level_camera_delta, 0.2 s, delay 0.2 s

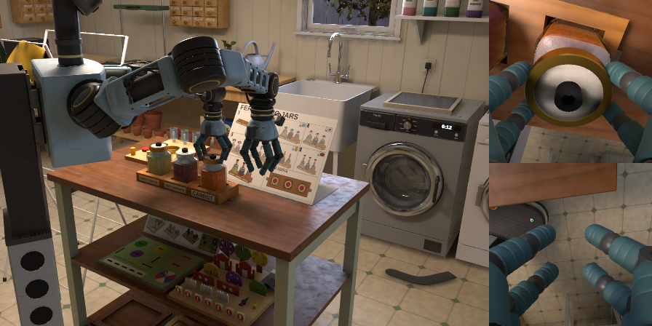R 47 448 1215, 0 100 0, 76 0 -65, 22, tips 19 -19 131, 19 19 131, -19 19 131, -19 -19 131. L -103 538 1554, 0 100 0, 94 0 -35, 56, tips 19 35 131, 19 -37 131, -19 -38 131, -19 35 131. Base. Camera 678, 0 34 94, 100 -1 0

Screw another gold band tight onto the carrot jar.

R500500500500500500501t500499500i500500500m500500500r500500500 L497503497500617499485t500492499i500513498m500514498r500487498 B500500500
